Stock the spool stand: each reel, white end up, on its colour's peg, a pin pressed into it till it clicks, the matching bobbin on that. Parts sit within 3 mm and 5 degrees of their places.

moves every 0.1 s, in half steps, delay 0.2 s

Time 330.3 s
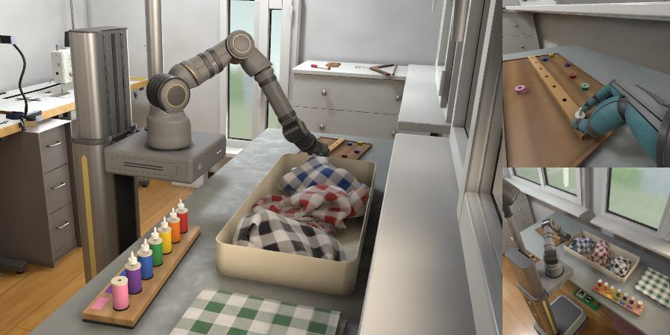C520 R559642677494576564600500510007t514526605i513552606m506538553e490546652

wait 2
R498498500
R498494500
R498488500
R499482498t500512496i502488496
R499474498t500509497i502491497
R499470498t500505499i501495499
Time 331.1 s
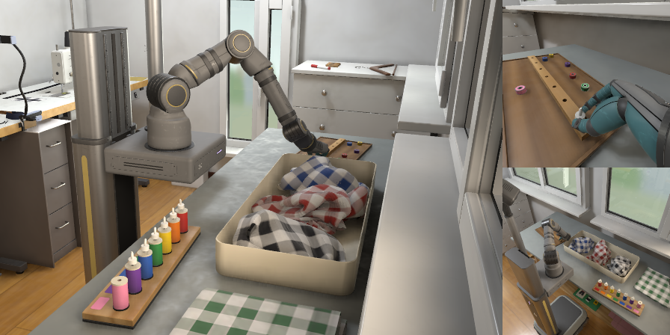C520 R559641678494577564600500510004t514527604i513550605m506538553e489545652

R500474498m500500501
hold
Rm500500502
hold
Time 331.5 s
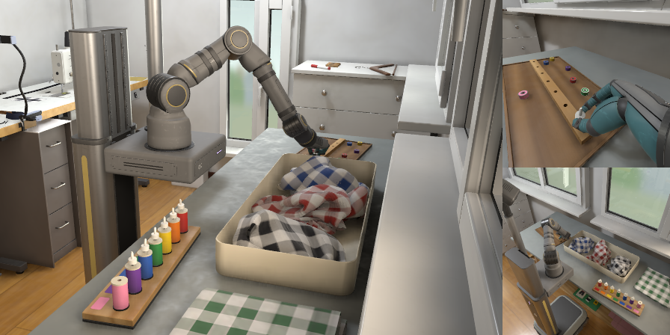C520 R559637678493577564600500510005t514526604i513551605m506537553e488542651

hold
R500492498
R500480498
R499456496
R498434491500502500500
